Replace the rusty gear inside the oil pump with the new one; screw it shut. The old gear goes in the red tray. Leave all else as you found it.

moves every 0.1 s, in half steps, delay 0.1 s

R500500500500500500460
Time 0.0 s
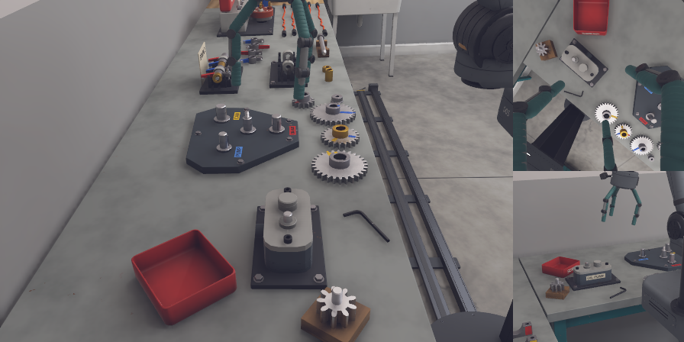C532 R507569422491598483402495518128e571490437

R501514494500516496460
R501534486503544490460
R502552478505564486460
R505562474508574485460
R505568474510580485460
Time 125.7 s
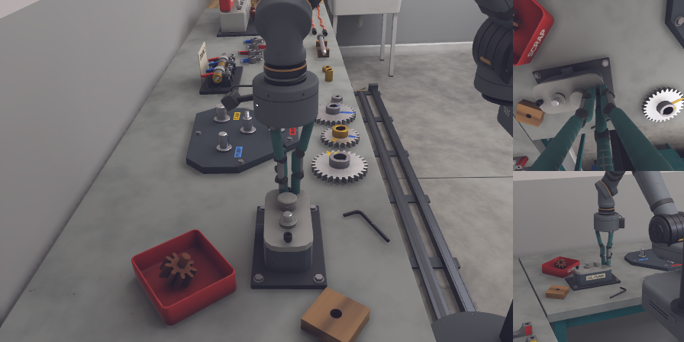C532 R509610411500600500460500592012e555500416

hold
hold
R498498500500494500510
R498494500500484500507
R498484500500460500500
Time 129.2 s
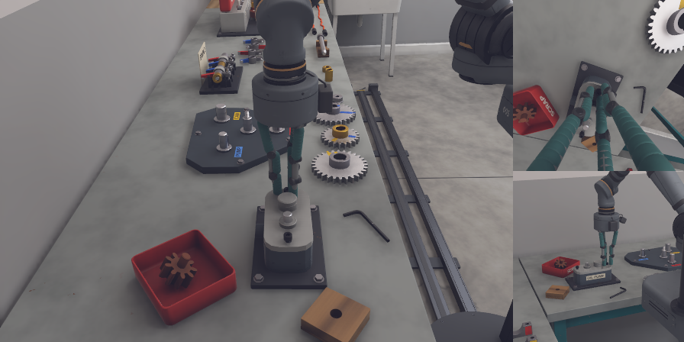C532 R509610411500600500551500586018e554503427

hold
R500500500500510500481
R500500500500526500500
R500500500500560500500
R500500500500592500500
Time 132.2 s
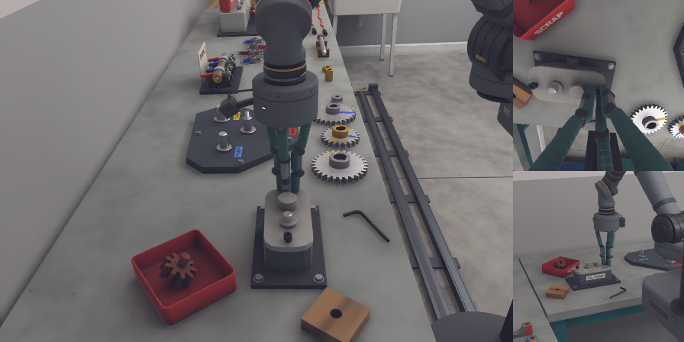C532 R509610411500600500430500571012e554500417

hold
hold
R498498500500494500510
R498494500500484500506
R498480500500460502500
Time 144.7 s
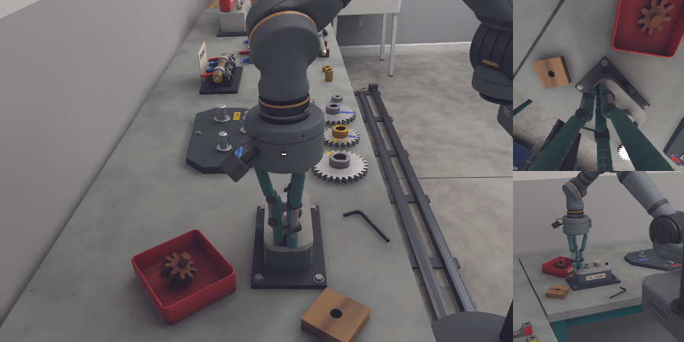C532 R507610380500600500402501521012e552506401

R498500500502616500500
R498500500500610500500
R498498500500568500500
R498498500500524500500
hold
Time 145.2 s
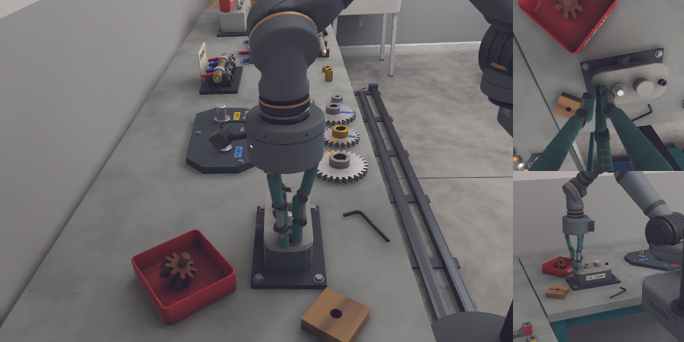C532 R507610380501600500452500588011e553506399

hold
R498498500500492502510
R498496500500480502507
R498494500500448500500
R500496500500414500500
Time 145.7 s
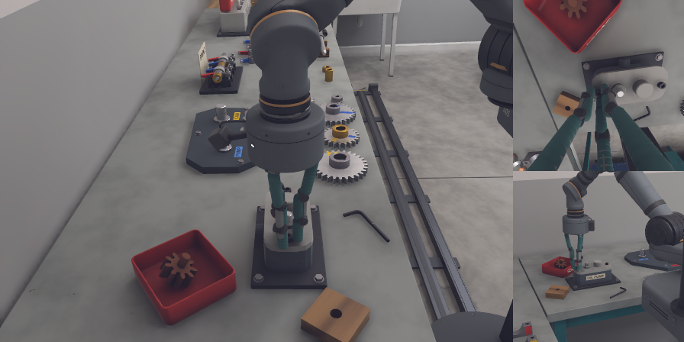C532 R507610380500600500443500582018e554505399

R502498498500396500500
R502498500500390500500
R500498500500388500500
R500500500500388500500
R500500500500388500500
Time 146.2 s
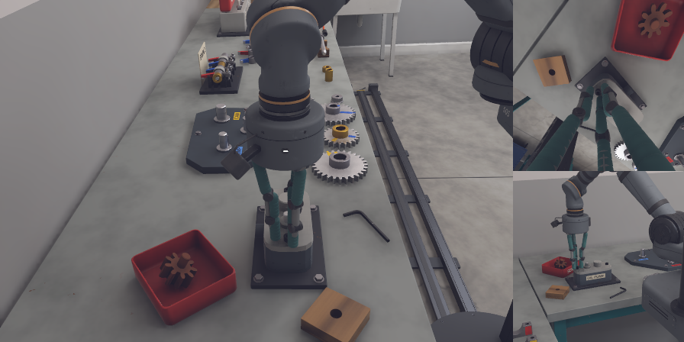C532 R507609380500600500400500495019e553505401

R500500500500388500500
R500500500500388500500
R500500500500386500500
R500500500500386500500
R500500500500388498500
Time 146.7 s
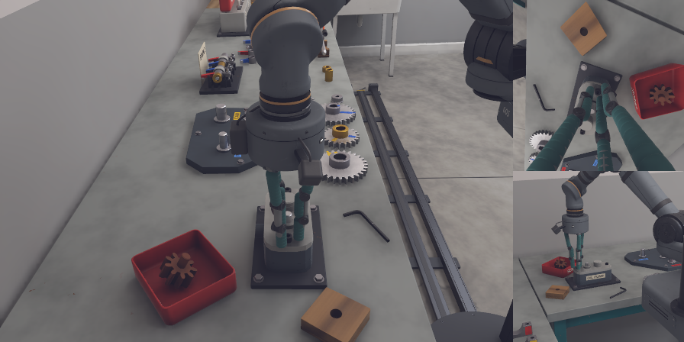C532 R507609380499600500457500410019e553506403

R500500500500388498500
R500500500498388500500
R500500500498388500500
R502500500500388500500
R500500500500386500500
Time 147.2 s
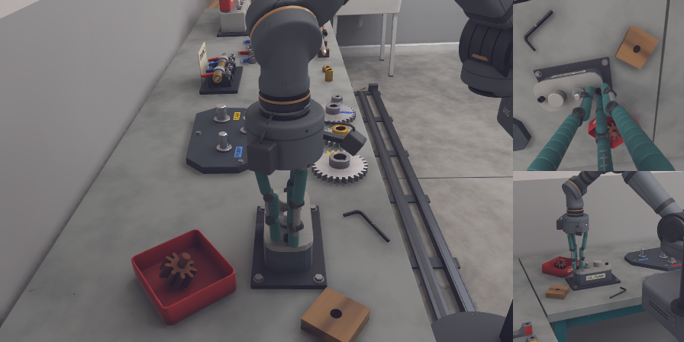C532 R507609380500600500558500419019e552507405

R500500500500386500500
R500500500500388500500
R500500500500390500500
R500500500500388500500
R500500500500386500500
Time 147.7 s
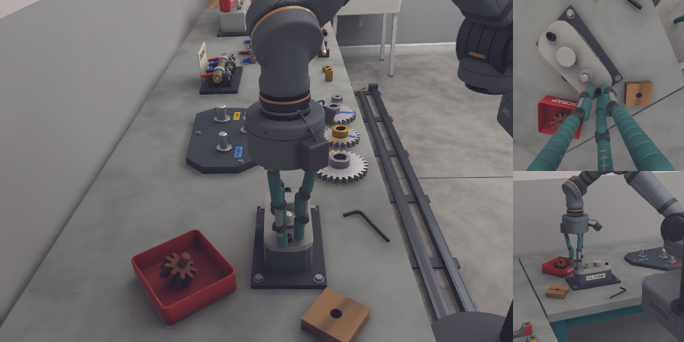C532 R507609380500600500599500513019e552508406

R500502500500388500500
R500504500500390500500
R500506500500404500500
R500504500500424500500
R500502500500456500500
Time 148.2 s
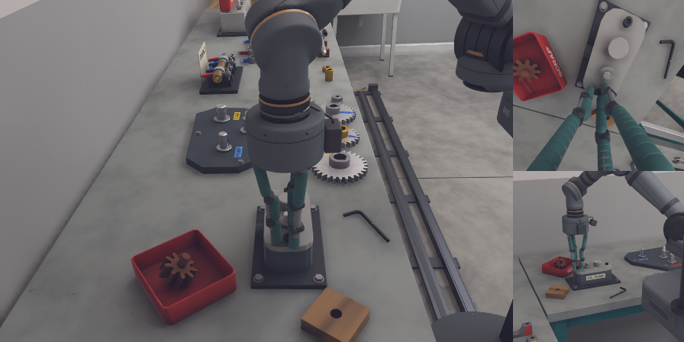C532 R507610380500600500544500590019e551509407

hold
hold
hold
R500500500500510500481
R500500500500526500500
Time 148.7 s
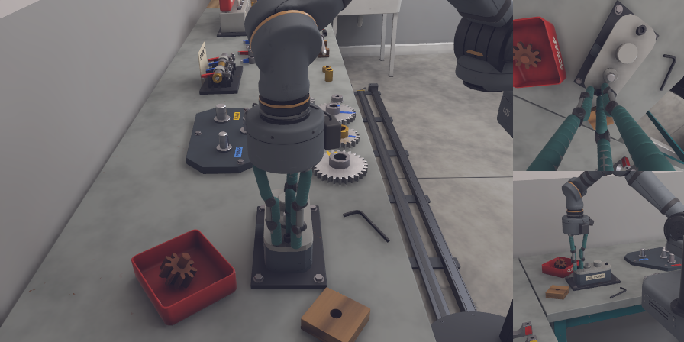C532 R507610380500600500534500594019e551509407

R500500500500562500500
R500500500500598500500
R498500500500616500500
R498500500500616500500
R498500500500618500500
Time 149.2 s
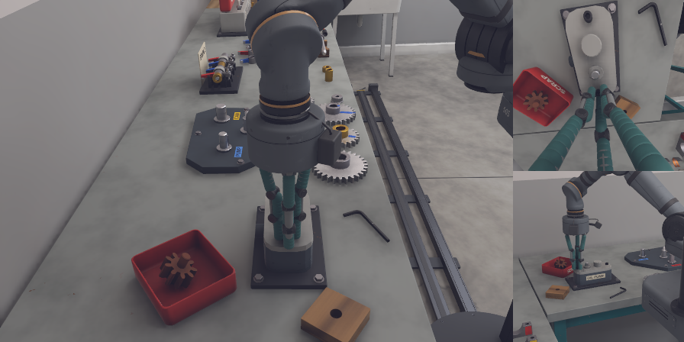C532 R507610380500600500590500543012e551509407

R498500498500618500500
R498500498500616500500
R498500500500616500500
R498500500500616500500
R498500500500618500500
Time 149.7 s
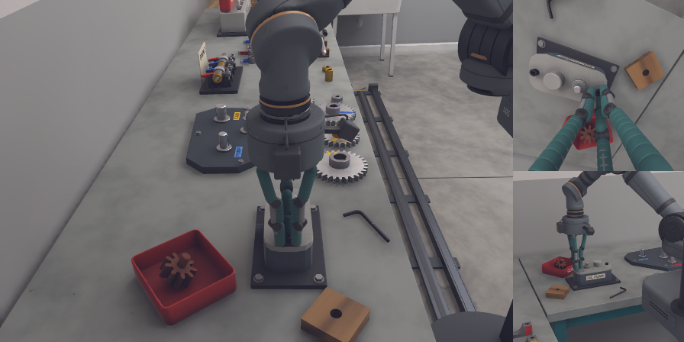C532 R507610380500600500578500438012e552508405

R498500500500618500500
R498500498500616500500
R498500500500616500500e500498500
R498500500500616500500
R498500500500618500500
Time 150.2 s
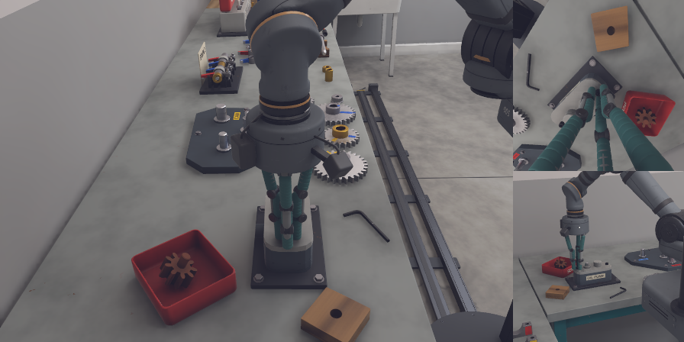C532 R507610380500600500479500402012e552507404

R498500500500618500500
R498500500500618500500
R498500500502618500500
R498500500502616500500
R498500500500616500500
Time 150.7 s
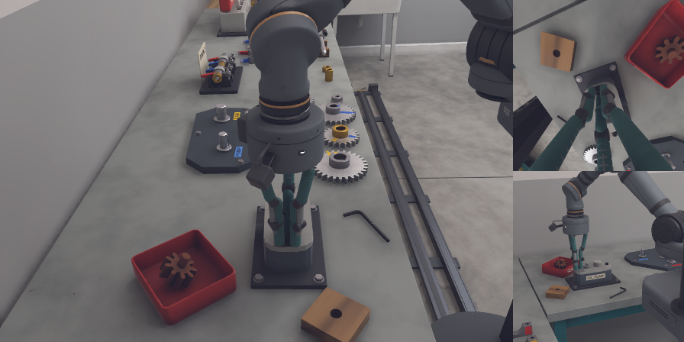C532 R507610380500600500403500477012e552506402

R498500500500616500500
R498500500500616500500
R498500500502618500500
R498500500502610500500
R498500500500568500500
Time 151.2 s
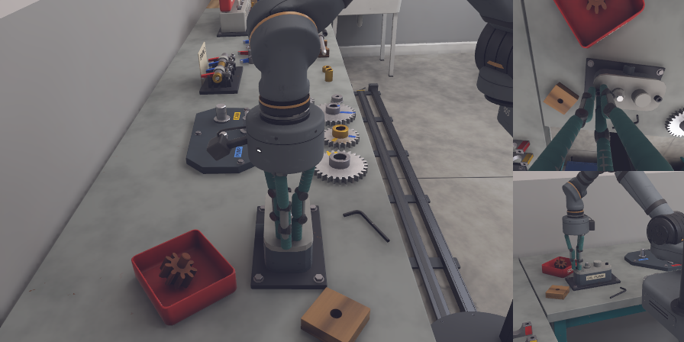C532 R507610380500600500435500576012e553506399

R498500500500524500500
hold
hold
R498498500500492502510
R498496500500480502507
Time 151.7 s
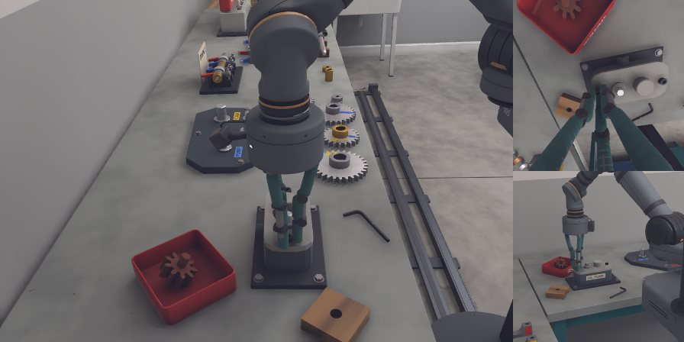C532 R507610380500600500452500588012e553506399

R498496500500448500500
R500496500500416500500
R500496500500398500500
R502496500500390500500
R502500500500388500500
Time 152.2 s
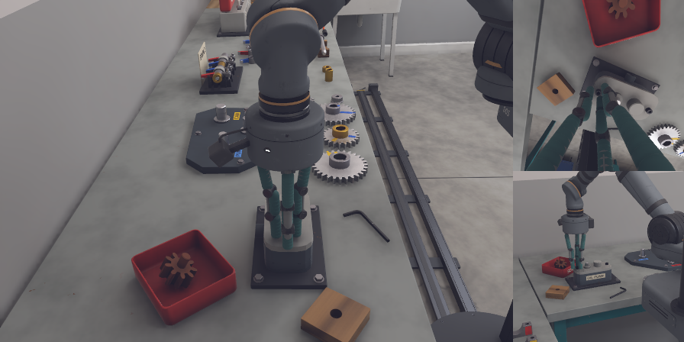C532 R507609380500600500407500538019e553505400

R500500500500388500500
R500500500500386500500
R500500500500388498500
R500500500500388500500
R500500500498386500500
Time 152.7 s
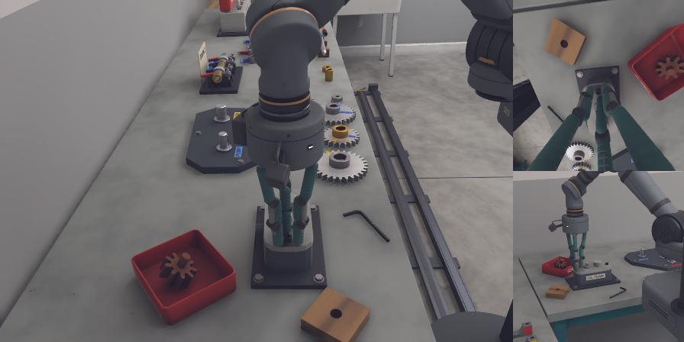C532 R507609380500600500423500437019e552506402

R502500500500388500500
R500500500500388500500
R500500500500388500500
R500500500500388498500
R500500500500388498500
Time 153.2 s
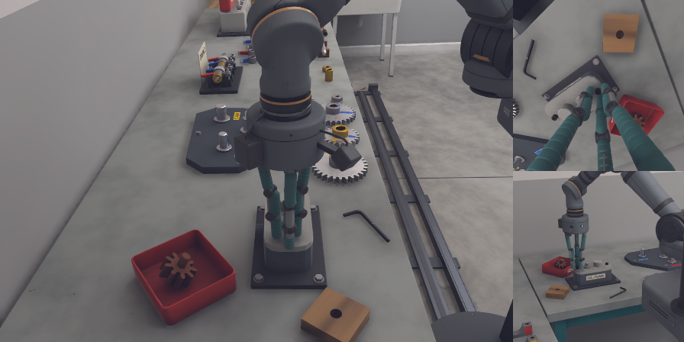C532 R507609380500600500519500402019e552506404

R500502500500388500500
R500500500500386500500
R500500500500386500500
R500500500498388500500
R500500500500388500500
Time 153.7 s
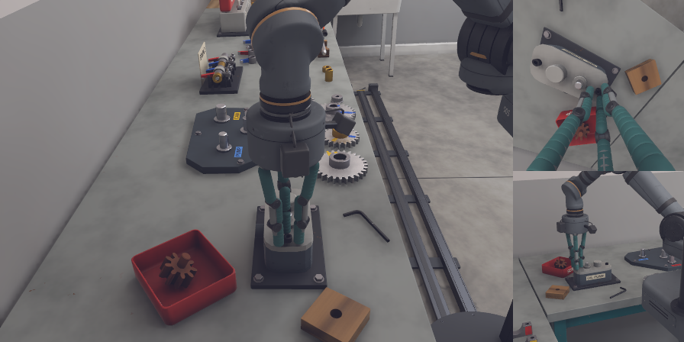C532 R507609380500600500595500470019e552507405

R500500500500388500500
R500500500500386500500
R500502500500386500500
R500504500500390500500
R500504500500404500500
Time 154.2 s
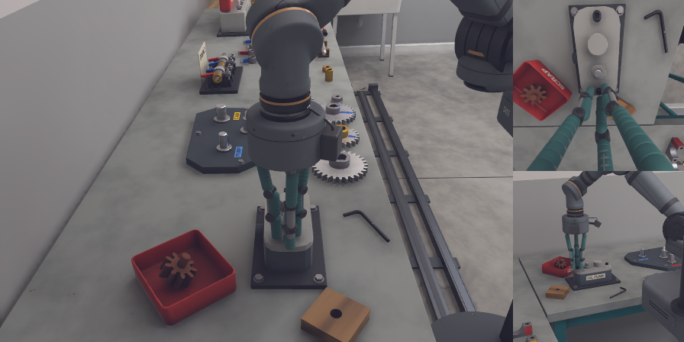C532 R507609380500600500572500569019e552508407

R500504500500424500500
R500502500500456500500
hold
R500500500
hold
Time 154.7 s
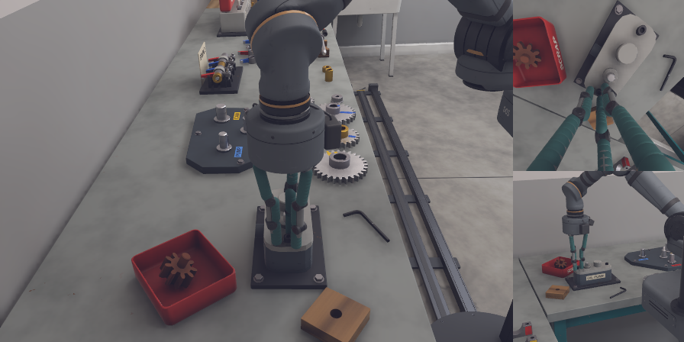C532 R507610380500600500533500594019e551509407

R500500500500502500481
R500500500500510500500
R500500500500524500500
R498500500500562500500
R498500500500598500500
R498500500500614500500
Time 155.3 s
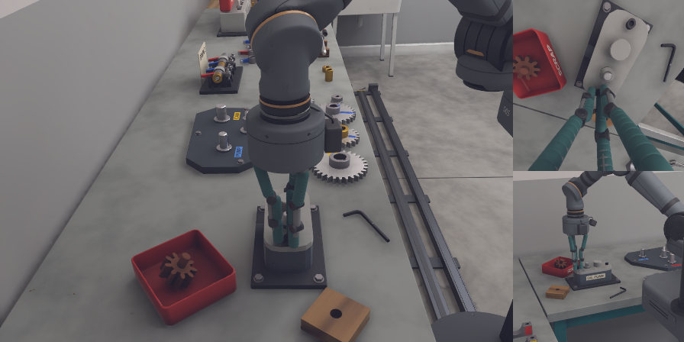C532 R507610380500600500555500584013e551509407

R498500500500616500500
R498500500500618500500
R498500500500618500500
R498500500500618500500
R498500500500616500500e498502500
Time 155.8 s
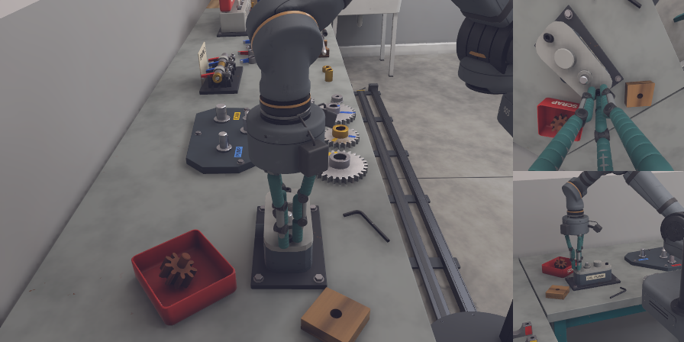C532 R507610380500600500599500488012e551508406

R498500500500616500500
R498500500500618500500
R498500500500618500500
R498500500500616500500
R498500500500616500500
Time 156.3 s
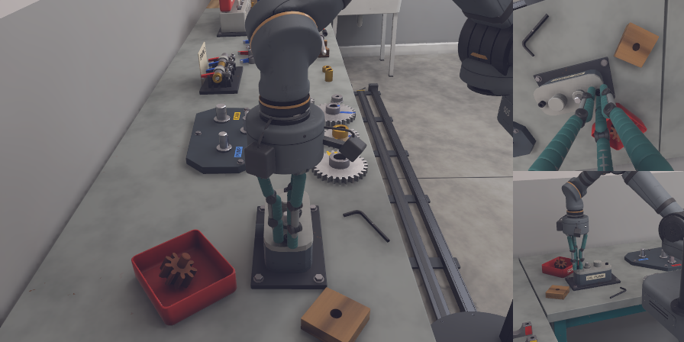C532 R507610380500600500533500406012e551508405

R498500500500618500500
R498500500500618500500
R498500500500616500500
R498500500502616500500
R498500500502616500500
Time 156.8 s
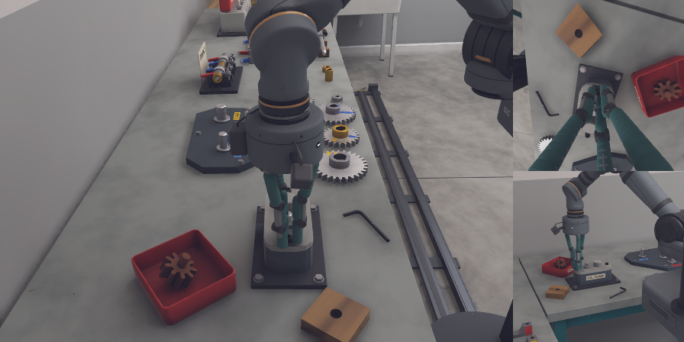C532 R507610380501600500430500429012e552507403

R498500500500616502500
R498500500500618502500
R498500500500616500500
R498500500500616500500
R498500500502618500500
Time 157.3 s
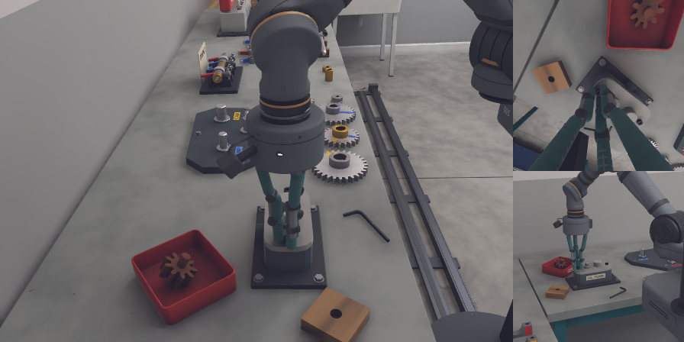C532 R507610380500600500405500531012e552506401

R498500498502610500500
R498500498500568500500
hold
hold
hold
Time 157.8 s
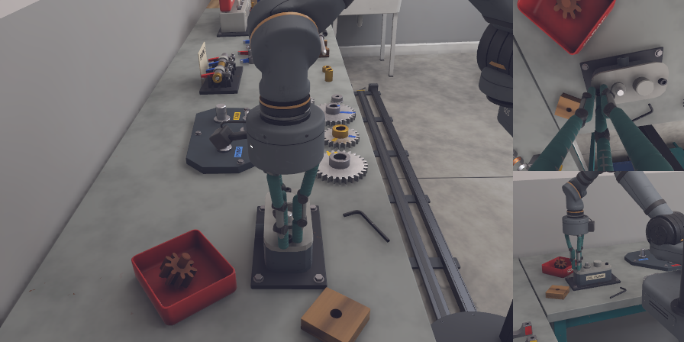C532 R507610380500600500452500588012e553506399

R498498500500494500510
R498498500500482500506
R498496498500448500500
R500496500500414500500
R502496500500396500500
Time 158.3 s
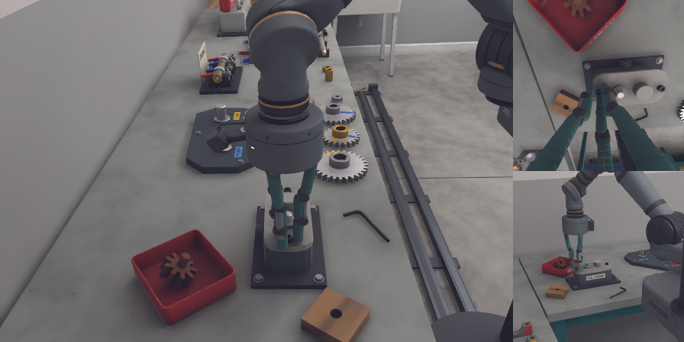C532 R507610380500600500437500577018e553506399

R502496500500390500500
R502498500498388500500
R500500500498386500500
R500500500500388500500
R500500500500388500500
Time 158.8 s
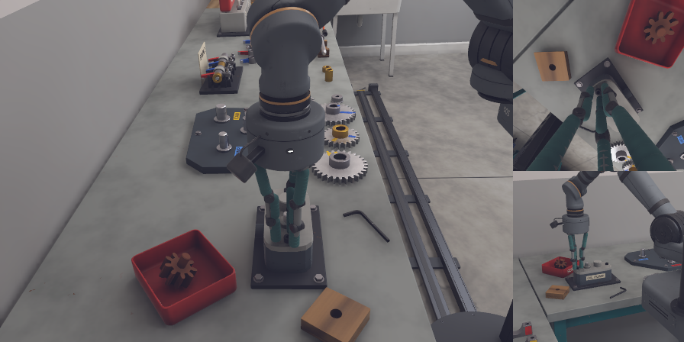C532 R507609380500600500401500484018e553505402

R500500498500388500500
R500500500500386500500
R500500500500386500500
R500500500500388498500
R500502500500388498500
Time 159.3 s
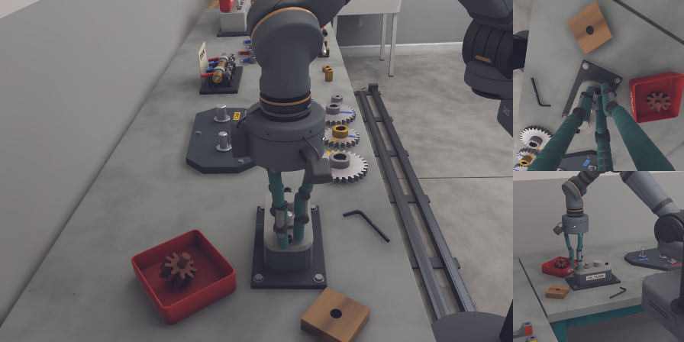C532 R507609380499600500466500406018e552506403

R500502500500386500500
R500500500498388500500
R500498502500388500500
R500500500500386500500
R500500500500386500500
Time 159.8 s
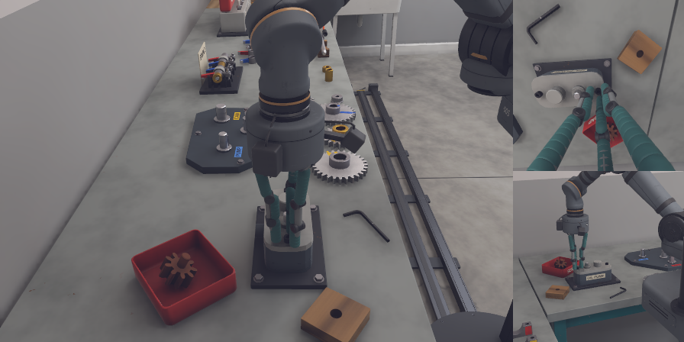C532 R507609380500600500566500425018e552507405

R500500500500388500500
R500500500500388500500
R500500500500386500500
R500500500500388500500
R500502500500388500500
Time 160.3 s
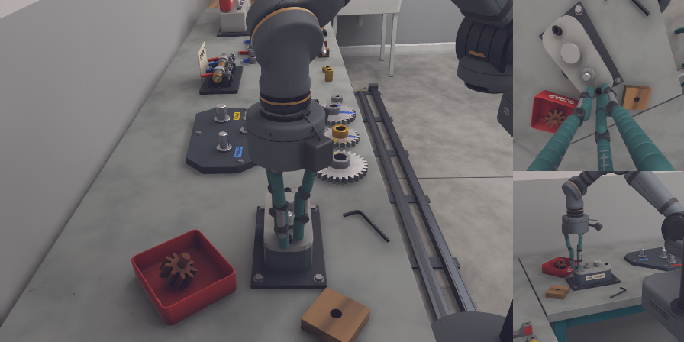C532 R507609380500600500597500524018e552508407

R500504500500390500500
R500506500500404500500
R500504500500424500500
R500502500500458500500
R500500500500486500500
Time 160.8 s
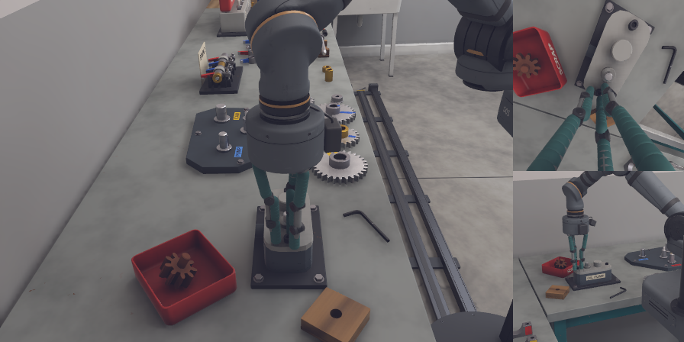C532 R507610380500600500539500592018e551509407

R500500500
hold
R500500500500502500482
R500500500500510500500
R500500500500524500500
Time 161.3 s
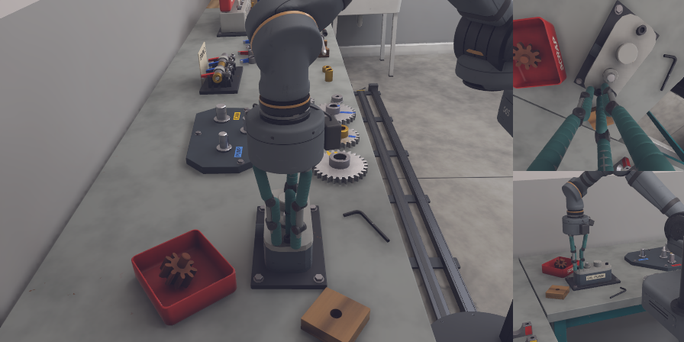C532 R507610380500600500534500594017e551509407

R500500500500560500500
R500500500500594500500
R500500500500608500500
R498500500500610500500
R498500500500610500500
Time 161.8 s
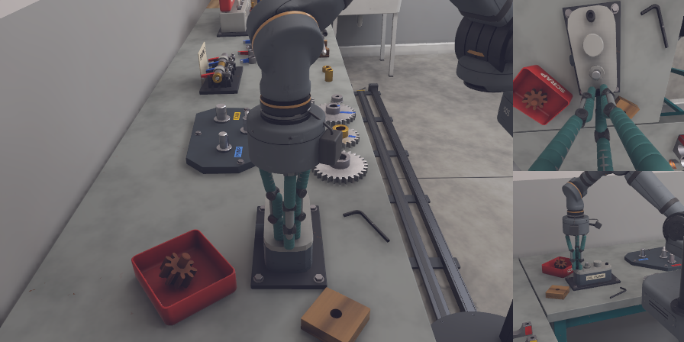C532 R507610380500600500589500547012e551509407

R498500500500610500500
R498500500500610500500
R498500500500610500500
R498500500500610500500e500502502
R498500500500610500500
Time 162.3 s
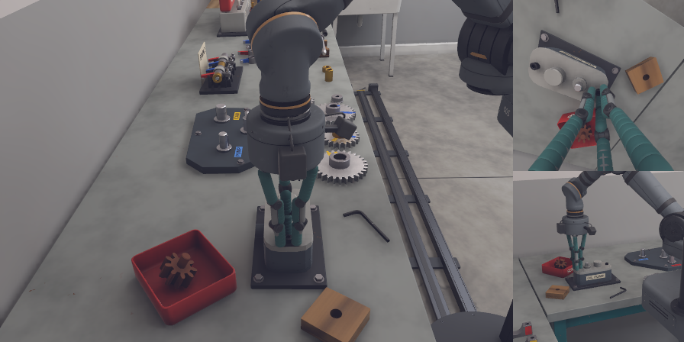C532 R507610380500600500585500447012e551508405

R498500500498610500500
R498500500500610500500
R498500500500612500500
R498500500500610502500
R498500500500610502500
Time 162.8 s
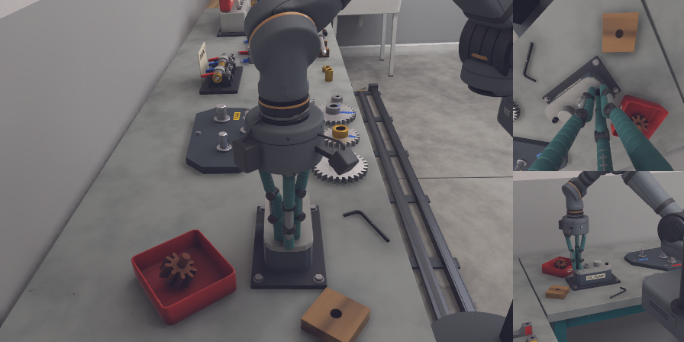C532 R507610380501600500495500400012e551508405

R498500498500610500500
R498500500500610500500
R498500500500610500500
R498500500500610500500
R498500500502612500500
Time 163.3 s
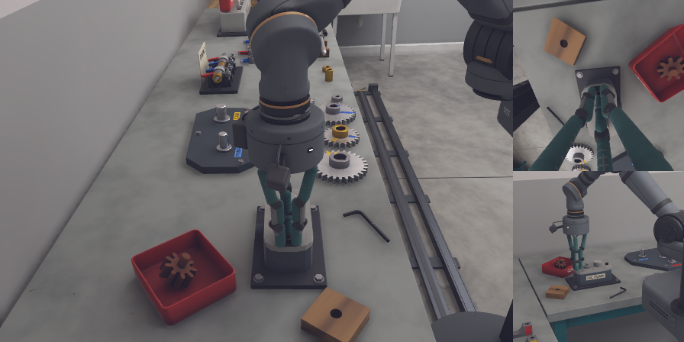C532 R507610380500600500411500454012e552507403

R498500498502612500500
R498500500500608500500
R498500500500590500500
R498500500500568500500
R498500498502550500500
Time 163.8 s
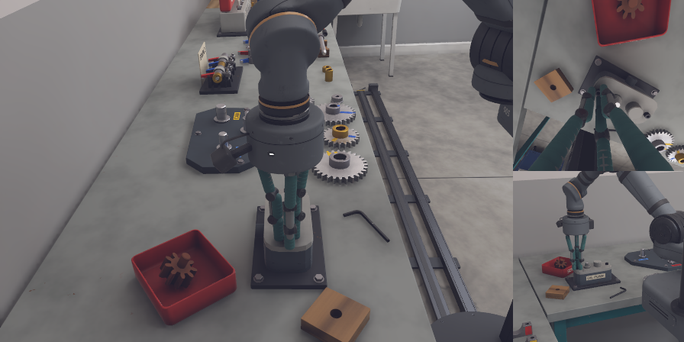C532 R507610380501600500411501545012e552506401

R498500500500536502500
R498500500500520502500
hold
hold
R498500500500500500510
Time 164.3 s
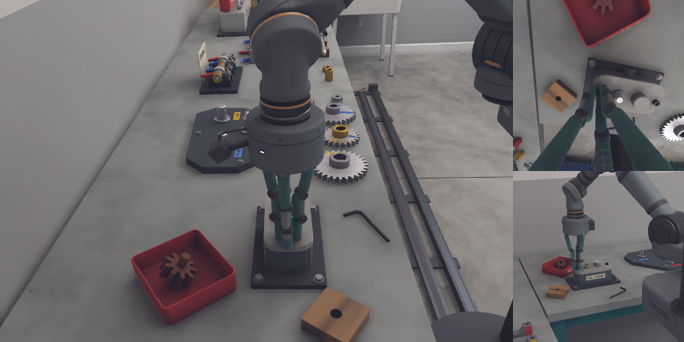C532 R507610380500600500423500563012e553506400

R498500500500500500507
hold
R502500500
R502498500
R500492500
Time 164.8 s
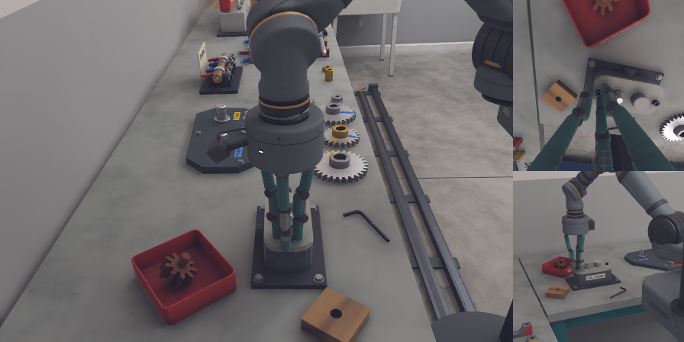C532 R507610380500600500423500563019e553506400

R500484500
R500470500
R500456500
R500442500
R500438500
